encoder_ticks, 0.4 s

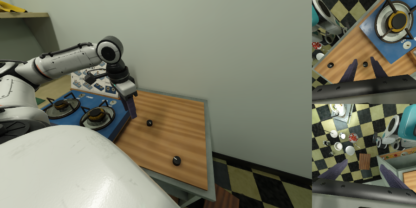R joints 114 103 -83 141 -69 113 -139, 220 -381 211, 0 0 -100, 0 100 0, 128. L joints 71 88 -54 132 99 -100 33, 313 357 181, 6 -1 -100, 19 98 0, 52. Torso joints 362. Base. Head 40 41. Camera 134 54 519, 57 48 -66, 64 -76 0
3342,3223,1099,3649,1258,3329,470,128,2858,3053,1430,3549,3176,908,2426,52,362,0,0,2048,2504,2517

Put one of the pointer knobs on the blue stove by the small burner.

3342,3222,1100,3648,1259,3330,470,128,2903,2820,1387,3567,3127,881,2462,52,361,0,0,2048,2504,2517
